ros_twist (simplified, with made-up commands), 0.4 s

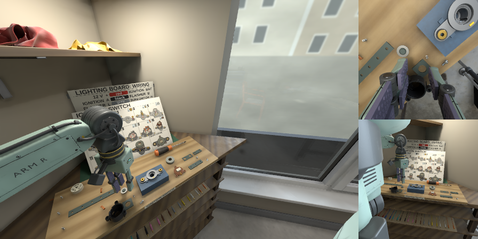R 551 -5 96, 0 0 -100, -62 -78 0, 30. Base. Camera 236 -44 483, 77 -43 -47, -48 -87 0

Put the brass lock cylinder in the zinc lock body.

twist: {linear: {x: -0.080, y: 0.259, z: 0.000}, angular: {x: 0.00, y: 0.00, z: 1.53}}
gripper: {position: 0.030}
cmd_vel: {linear: {x: 0.000, y: 0.000}, angular: {z: 0.000}}
